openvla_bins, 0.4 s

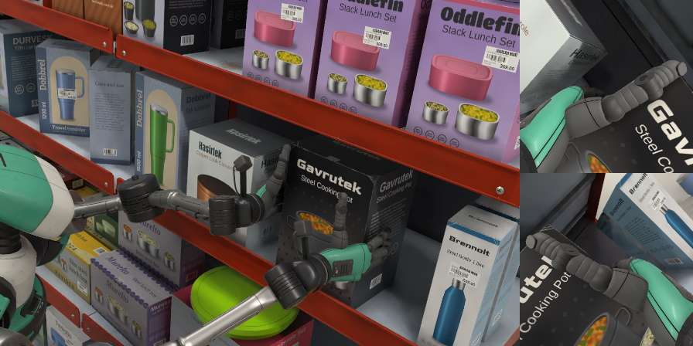R 184 112 1161, 19 -40 89, 98 13 -15, 74, tips 123 19 41, 23 109 123, 4 107 126, -12 104 122, -29 99 105. L 109 50 1247, 98 11 18, 13 35 -93, 77, tips 123 -19 41, 23 -115 120, 3 -107 126, -13 -105 122, -31 -102 104. Camera 1832, 10 -91 -41

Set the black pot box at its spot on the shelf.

128 128 127 128 128 128 195 128 128 128 128 128 128 128 127 128 128 128 128 128 129 127 128 128 128 128 128 128 219 128 128 128 128 128 128 130 120 126 128 128 128 129 128 128
